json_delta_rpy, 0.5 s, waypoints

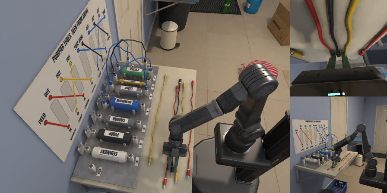R 444 275 18, -2 69 -72, -100 -2 1, 18. Base. Camera 517 608 999, 11 -60 -79, -99 -17 0

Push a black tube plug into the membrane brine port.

{"arm": {"position": {"x": -0.5, "y": 0.5, "z": 1.5}, "rotation": {"roll": 0.1, "pitch": -0.4, "yaw": 0.0}, "grip": 0.00}}
